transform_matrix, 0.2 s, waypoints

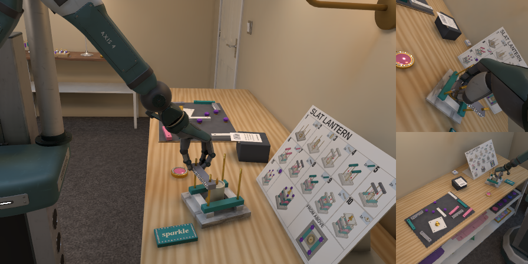R 8 542 121, 9 2 -100, -19 98 0, 17, tips 16 31 124, 21 62 126, 4 62 125. Base. Camera 745 345 545, -89 24 -39, 24 97 5
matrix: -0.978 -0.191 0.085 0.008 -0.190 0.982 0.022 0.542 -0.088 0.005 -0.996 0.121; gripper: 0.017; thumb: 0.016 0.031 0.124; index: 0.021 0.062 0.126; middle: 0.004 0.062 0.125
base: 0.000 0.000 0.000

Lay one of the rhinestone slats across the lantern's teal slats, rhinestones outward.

matrix: -0.978 -0.190 0.087 0.009 -0.189 0.982 0.022 0.541 -0.089 0.005 -0.996 0.119; gripper: 0.002; thumb: 0.017 0.048 0.119; index: 0.021 0.051 0.121; middle: 0.004 0.057 0.123
